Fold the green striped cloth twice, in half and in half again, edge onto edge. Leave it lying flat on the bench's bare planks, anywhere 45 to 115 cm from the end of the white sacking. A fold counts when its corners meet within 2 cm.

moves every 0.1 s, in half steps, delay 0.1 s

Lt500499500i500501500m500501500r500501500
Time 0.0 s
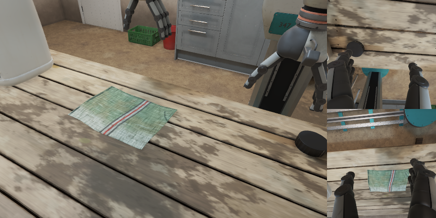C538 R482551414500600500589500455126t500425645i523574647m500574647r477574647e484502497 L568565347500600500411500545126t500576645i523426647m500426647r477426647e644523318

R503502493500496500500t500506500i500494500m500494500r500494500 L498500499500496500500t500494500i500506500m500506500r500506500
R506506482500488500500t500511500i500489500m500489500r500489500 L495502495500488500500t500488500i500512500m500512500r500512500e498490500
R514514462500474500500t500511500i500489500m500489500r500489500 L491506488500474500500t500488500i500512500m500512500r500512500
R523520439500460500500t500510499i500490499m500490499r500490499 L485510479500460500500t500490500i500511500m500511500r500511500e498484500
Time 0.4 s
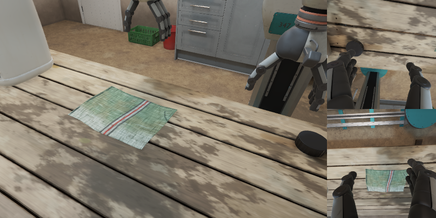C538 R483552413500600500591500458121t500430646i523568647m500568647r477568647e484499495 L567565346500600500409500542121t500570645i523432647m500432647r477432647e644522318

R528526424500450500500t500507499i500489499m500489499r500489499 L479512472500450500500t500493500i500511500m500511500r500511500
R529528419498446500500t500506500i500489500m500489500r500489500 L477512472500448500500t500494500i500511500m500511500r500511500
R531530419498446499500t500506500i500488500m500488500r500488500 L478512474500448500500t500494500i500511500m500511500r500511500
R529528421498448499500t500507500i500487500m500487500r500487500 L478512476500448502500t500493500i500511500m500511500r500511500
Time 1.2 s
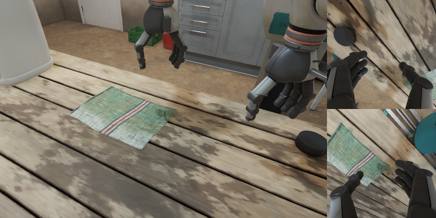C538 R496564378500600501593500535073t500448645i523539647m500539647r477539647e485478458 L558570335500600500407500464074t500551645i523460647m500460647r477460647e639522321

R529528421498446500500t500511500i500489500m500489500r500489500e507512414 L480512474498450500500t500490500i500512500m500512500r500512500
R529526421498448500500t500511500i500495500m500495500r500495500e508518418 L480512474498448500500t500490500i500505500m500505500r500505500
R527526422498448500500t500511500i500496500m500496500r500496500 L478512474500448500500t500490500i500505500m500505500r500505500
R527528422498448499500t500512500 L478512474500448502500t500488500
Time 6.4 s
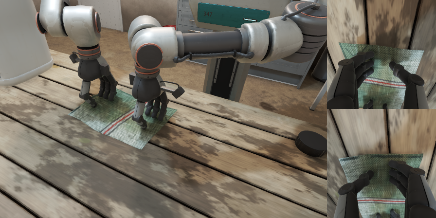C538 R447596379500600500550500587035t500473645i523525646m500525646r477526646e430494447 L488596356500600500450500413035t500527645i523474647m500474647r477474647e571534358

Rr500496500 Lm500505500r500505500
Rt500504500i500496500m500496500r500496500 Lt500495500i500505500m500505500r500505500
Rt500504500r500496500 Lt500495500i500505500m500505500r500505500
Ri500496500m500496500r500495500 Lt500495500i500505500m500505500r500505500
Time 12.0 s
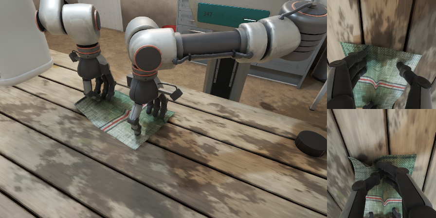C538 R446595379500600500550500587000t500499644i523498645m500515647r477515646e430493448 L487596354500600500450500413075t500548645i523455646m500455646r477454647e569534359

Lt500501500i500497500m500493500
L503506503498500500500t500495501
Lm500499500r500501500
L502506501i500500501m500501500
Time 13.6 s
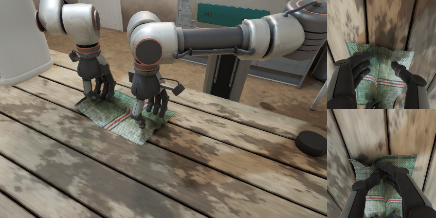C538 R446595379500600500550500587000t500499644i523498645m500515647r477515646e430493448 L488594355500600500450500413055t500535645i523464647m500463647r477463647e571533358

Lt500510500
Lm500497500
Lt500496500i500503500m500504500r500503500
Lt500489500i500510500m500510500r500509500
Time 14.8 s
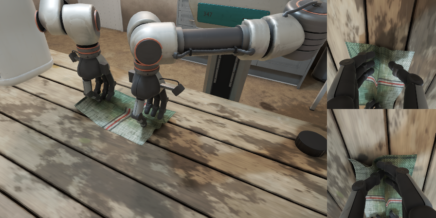C538 R446595379500600500550500587000t500499644i523498645m500515647r477515646e430493448 L488594355500600500450500413031t500525645i523476646m500476646r477476647e571533358

Lt500488497i500507499m500506499r500508499
Lt500499500i500502500m500501500r500502500
Lt500497500i500501500m500502500r500502500
Lt500503502i500499501m500500501r500499501
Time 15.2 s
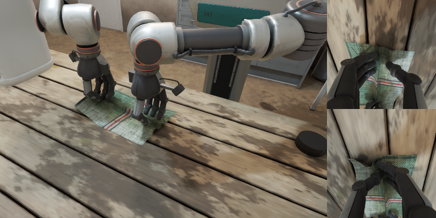C538 R446595379500600500550500587000t500499644i523498645m500515647r477515646e430493448 L488594355500600500450500413023t500520643i523480646m500479646r477480646e571533358

L500502500
L500506500t500502501
L500510498
L500510498
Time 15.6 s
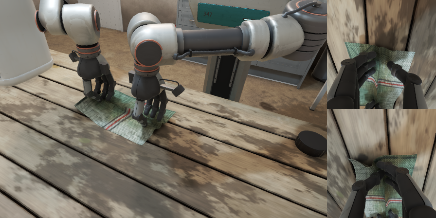C538 R446595379500600500550500587000t500499644i523498645m500515647r477515646e430493448 L488595355500600500450500413026t500522645i523479647m500479647r477479647e571533358

L500510500
hold
hold
hold
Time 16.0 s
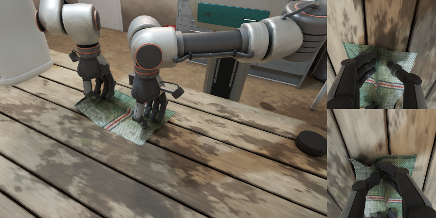C538 R446595379500600500550500587000t500499644i523498645m500515647r477515646e430493448 L488596355500600500450500413026t500522645i523479647m500479647r477479647e571534358

hold
Lt500495500i500505500m500505500r500505500
hold
Lt500495500i500505500m500505500r500506500
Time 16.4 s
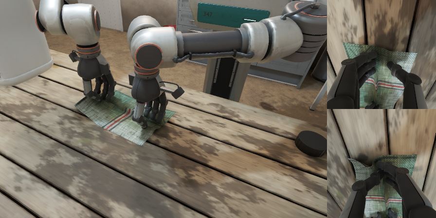C538 R446595379500600500550500587000t500499644i523498645m500515647r477515646e430493448 L488596355500600500450500413023t500521645i523481647m500481647r477481647e571534358

Lt500495500i500505500m500505500r500506500
Lt500495500i500505500m500505500r500505500
Lt500495500i500505500m500505500r500506500
Lt500495500i500505500m500505500r500506500
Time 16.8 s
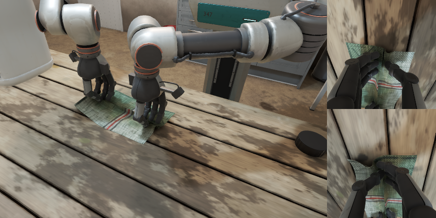C538 R446595379500600500550500587000t500499644i523498645m500515647r477515646e430493448 L488596355500600500450500413012t500516645i523487647m500487647r477487647e571534358

Lt500495500i500505500m500505500r500506500
Lt500495500i500505500m500505500r500506500
Lt500495500i500505500m500505500r500506500
Lt500495500i500505500m500505500r500506500
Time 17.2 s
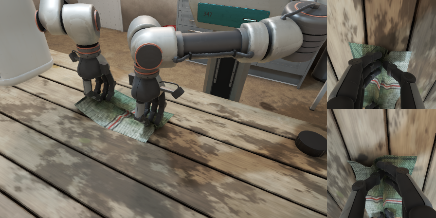C538 R446595379500600500550500587000t500499644i523498645m500515647r477515646e430493448 L488596355500600500450500413001t500511645i523492647m500492647r477494647e571534358

Lt500495500i500505500m500506500r500506500
Lt500499499i500505500m500507499
Lt500495498i500502499m500504498r500503499
L500506498t500491496i500503498m500506497r500504497
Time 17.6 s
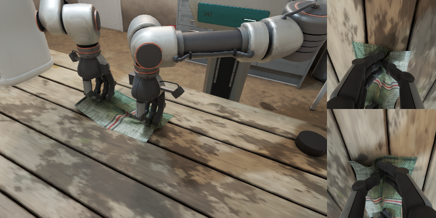C538 R447595379500600500550500587000t500499644i523498645m500515647r477515646e430493448 L488596355500600500450500413000t500511646i523497647m500493648r477498648e571534358

Lt500489496i500503498m500506497r500504497
Lr500504498
hold
R500498500 L500502500
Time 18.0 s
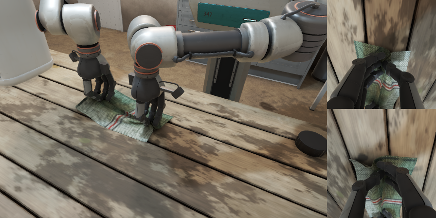C538 R447595379500600500550500587000t500499644i523498645m500515647r477515646e430493448 L487596355500600500450500413000t500510646i523500645m500492648r477500646e570534358

R500492500 L500494500
R500488500 L502488500
R500488500 L502484500
R500488500 L500482500
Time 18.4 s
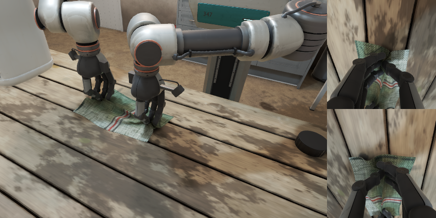C538 R447593379500600500550500587000t500499644i523498645m500515647r477515646e430492448 L488594355500600500450500413000t500509646i523500645m500492648r477501646e571533358

R500488500 L500482500
R500490500 L500488500
L500494500
hold
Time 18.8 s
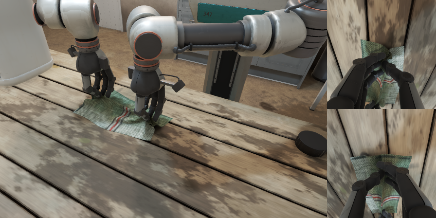C538 R447591379500600500550500587000t500499644i523498645m500515647r477515646e430491449 L488591355500600500450500413000t500509646i523500645m500492648r477501646e571531357

hold
hold
R498502500t500502499i500501500
Rt500493500i500510501m500500499r500502500
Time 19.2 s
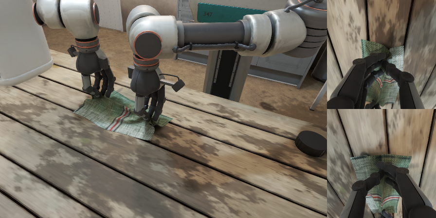C538 R447591379500600500550500587000t500499644i523498645m500515647r477515646e430490449 L488591355500600500450500413000t500509646i523500645m500492648r477501646e571531357

R500504498t500483501i500519501m500504499r500505501
R500508498t500480502i500519501m500506500r500506501
R500510498t500483501i500515501m500506500
R497510497
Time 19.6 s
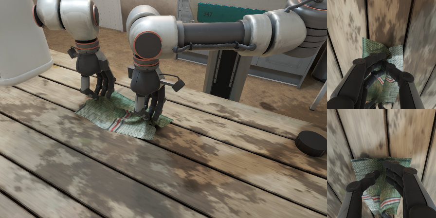C538 R446592379500600500550500587015t500485645i523514646m500518647r477519646e430491449 L488591355500600500450500413000t500509646i523500645m500492648r477503645e571531357

R497510497t500495500r500501500
R499510496
R500510498
R500510498
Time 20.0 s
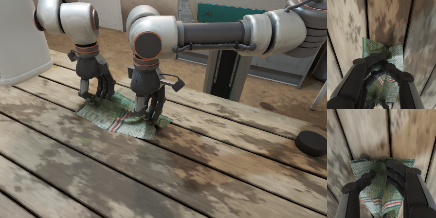C538 R446594378500600500550500587025t500478645i523520647m500520646r477520647e430492447 L488591355500600500450500413000t500509646i523500645m500492648r477503645e571531357

R498510500
R500508500
R500506500
hold
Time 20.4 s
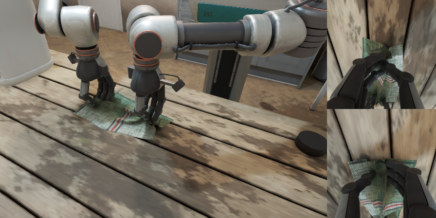C538 R446596378500600500550500587025t500478645i523520647m500520646r477520647e430493447 L488591355500600500450500413000t500509646i523500645m500492648r477503645e571531357

Ri500501500
hold
hold
Rt500503500i500498500m500498500r500497500
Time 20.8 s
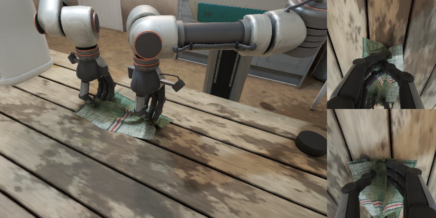C538 R446596378500600500550500587025t500478645i523520646m500520646r477520646e430493447 L488591355500600500450500413000t500509646i523500645m500492648r477503645e571531357

Rt500505500i500496500m500495500r500495500
hold
Rt500505500i500496500m500495500r500495500
Rt500505500i500496500m500495500r500495500
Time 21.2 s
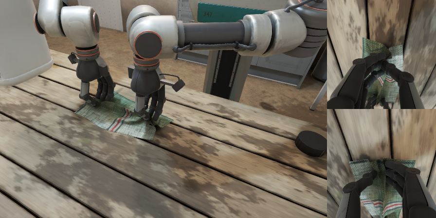C538 R446596378500600500550500587017t500482645i523517646m500517646r477516646e430493447 L488591355500600500450500413000t500509646i523500645m500492648r477503645e571531357

Ri500496500m500495500r500495500
Rt500504500i500496500m500495500r500495500
Rt500504500i500496500m500495500r500495500
Rt500504500i500496500m500495500r500495500
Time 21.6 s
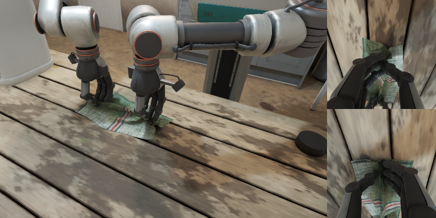C538 R446596378500600500550500587008t500486645i523512646m500511646r477511647e430493447 L488591355500600500450500413000t500509646i523500645m500492648r477503645e571531357

Rt500504500i500496500m500495500r500495500
Rt500504500i500496500m500495500r500495500
Rt500504500i500496500m500495500r500495500
Rt500504500i500496500m500495500r500495500
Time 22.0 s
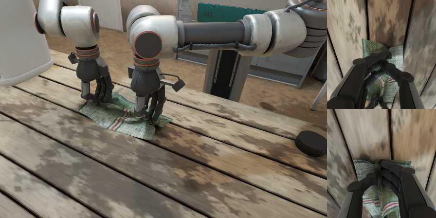C538 R446596378500600500550500587000t500489645i523508646m500507647r477506647e430493447 L488591355500600500450500413000t500509646i523500645m500492648r477503645e571531357

Rt500501500i500496501m500499500r500495500
Rt500500499i500496500m500499499
Ri500495500
Rt500504499i500499499m500497499
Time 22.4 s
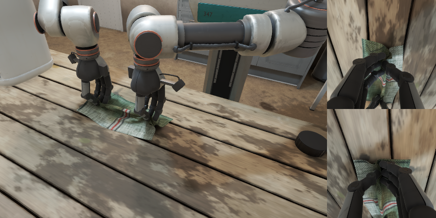C538 R446596378500600500550500587000t500489645i523504647m500507647r477502647e430493447 L488591355500600500450500413000t500509646i523500645m500492648r477503645e571531357

Rt500507498i500499499m500495499r500498499
Rt500509497i500499499m500494498r500497498
Rt500508497
R500504500
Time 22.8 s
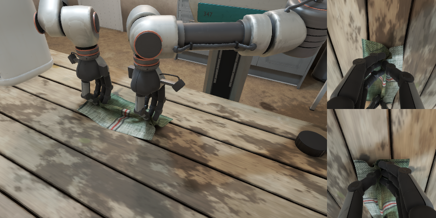C538 R446596378500600500550500587000t500490645i523502646m500507647r477500646e430493447 L488591355500600500450500413000t500509646i523500645m500492648r477503645e571531357

R500498500
R500490500
R500486500
R500484502
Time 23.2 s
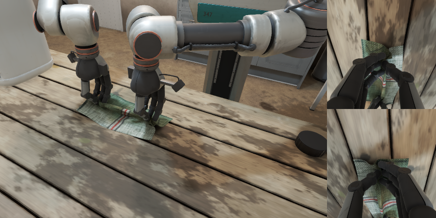C538 R446595378500600500550500587000t500490645i523501646m500507647r477499646e430493447 L487591355500600500450500413000t500509646i523500645m500492648r477503645e571531357

R500482500
R498484500
R500490500
hold
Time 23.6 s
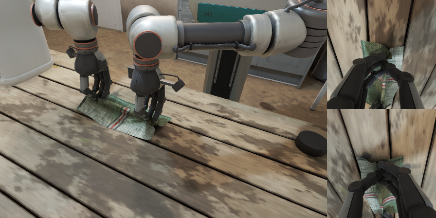C538 R446591378500600500550500587000t500490645i523501646m500507647r477499646e430491448 L488591355500600500450500413000t500509646i523500645m500492648r477503645e571531357

hold
hold
hold
R497490497 L500490498
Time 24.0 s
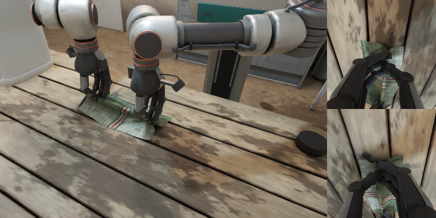C538 R446591378500600500550500587000t500490645i523501646m500507647r477499646e430491448 L488591355500600500450500413000t500509646i523500645m500492648r477503645e571531357

R494480493 L496480493
R490468484 L490468482
R486460475 L484460473
R480458466 L480458468
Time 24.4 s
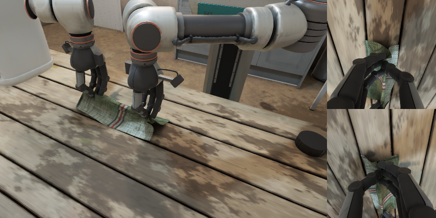C538 R444586375500600500550500587000t500490645i523501646m500507647r477499646e431489448 L486586352500600500450500413000t500509646i523500645m500492648r477503645e569529358

R479462464e504508489 L479462464
R480466466e500516490 L480466466
R480472468e498522490 L480470468
R485480479e499514494 L486480476
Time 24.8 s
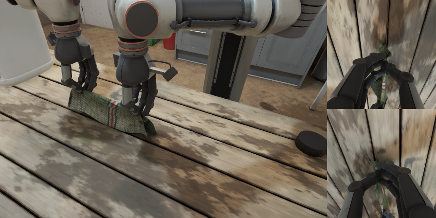C538 R440577368500600500550500587000t500490645i523501646m500507647r477499646e432490446 L482577345500600500450500413000t500509646i523500645m500492648r477503645e564523362

R491486490498500500500e500504498 L493488485
R497492495 L496494493
R500498500 L500500498
R503508503 L503508505
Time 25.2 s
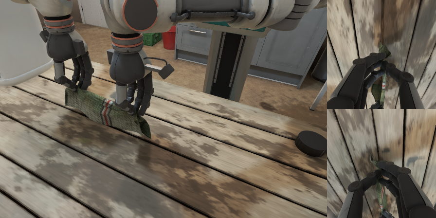C538 R438575366500600499549501587000t500490645i523501646m500507647r477499646e432492445 L480575342500600500450500413000t500509646i523500645m500492648r477503645e560520365

R506516507499500502500 L507514511496498501500
R512524518492500508500 L512522518487498507500
R517528529480500513500 L517528529478500513500
R521530536473500515500 L523530536475500516500
